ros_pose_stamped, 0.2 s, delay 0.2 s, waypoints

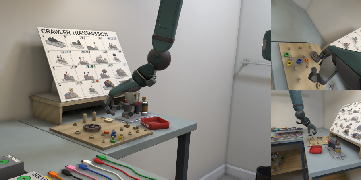R 578 104 66, 6 -4 -100, 97 23 5, 11, tips 18 29 106, 17 66 108, 6 43 74. Base. Camera 125 1036 336, 39 -91 -17, -92 -40 5
pose: {position: {x: 0.5776, y: 0.1038, z: 0.0661}, orientation: {x: 0.619, y: 0.785, z: 0.003, w: 0.035}}
gripper: {position: 0.0109}
thumb: {thumb_x: 0.0177, thumb_y: 0.0287, thumb_z: 0.1063}
index: {index_x: 0.0175, index_y: 0.0659, index_z: 0.1082}
middle: {middle_x: 0.0058, middle_y: 0.0433, middle_z: 0.0742}
base: {forward: 0.0000, left: 0.0000, turn_left: 0.000}

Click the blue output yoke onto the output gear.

pose: {position: {x: 0.5733, y: 0.1464, z: 0.0465}, orientation: {x: 0.572, y: 0.819, z: -0.006, w: 0.042}}
gripper: {position: 0.0107}
thumb: {thumb_x: 0.0175, thumb_y: 0.0285, thumb_z: 0.1063}
index: {index_x: 0.0174, index_y: 0.0649, index_z: 0.1082}
middle: {middle_x: 0.0057, middle_y: 0.0434, middle_z: 0.0745}
